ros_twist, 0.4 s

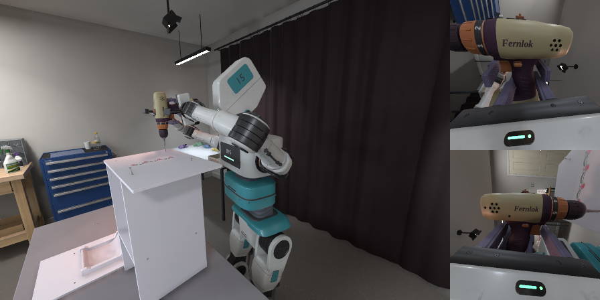R 364 -111 696, -17 99 0, -10 -2 -100, 90. L 337 -166 715, 2 -100 8, 17 8 98, 47. Base. Camera 537 785 703, -41 -88 -22, -90 43 -3

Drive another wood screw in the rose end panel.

right_twist: {linear: {x: -0.009, y: -0.008, z: -0.001}, angular: {x: 0.00, y: 0.01, z: 0.00}}
right_gripper: {position: 0.090}
left_twist: {linear: {x: -0.010, y: -0.008, z: 0.000}, angular: {x: 0.00, y: 0.00, z: 0.00}}
left_gripper: {position: 0.037}
cmd_vel: {linear: {x: 0.000, y: 0.000}, angular: {z: 0.000}}
